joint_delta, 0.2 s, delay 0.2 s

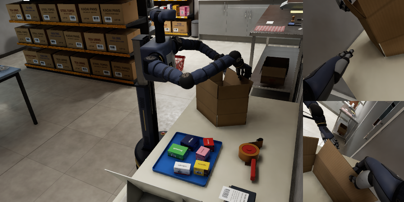R joints 87 30 -70 77 97 -68 -21, 625 -61 1055, 3 7 -100, 42 91 8, 0, tips 18 44 122, 20 57 125, 4 53 124, -12 48 120, -27 54 108. L joints 44 67 -60 118 54 -36 20, 515 210 872, 20 -15 -97, -79 56 -24, 29, tips 56 -104 74, 27 -143 97, 4 -153 102, -18 -145 97, -40 -122 85. Torso joints 663. Base. Camera 777 -1628 1786, -40 77 -49, 91 42 -9

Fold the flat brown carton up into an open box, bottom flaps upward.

R483438542412601385251500t495524488i499475487m500493496r501496498l500500500 L500500500500500501500499t499500500i500500499m499500500r501500500l500500500 B500500500
